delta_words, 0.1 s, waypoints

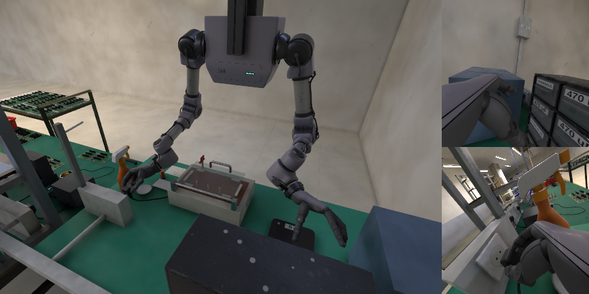R -401 652 730, -32 48 -82, -92 4 38, 29, tips 15 25 124, 22 69 125, 5 69 124, -12 43 56, -28 40 51. L 268 515 380, -8 61 -78, -86 35 37, 96, tips 15 12 123, 26 -105 124, 5 -106 125, -16 -106 122, -40 -102 103. Base. Camera 743, 0 51 86, 100 -1 0

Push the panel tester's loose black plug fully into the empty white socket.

R left 16 near 2 tipnear 9 cw 1 tipleft 3 close 15t507548475i498472489m500476489r500500500l500499500 L left 1 B500500500
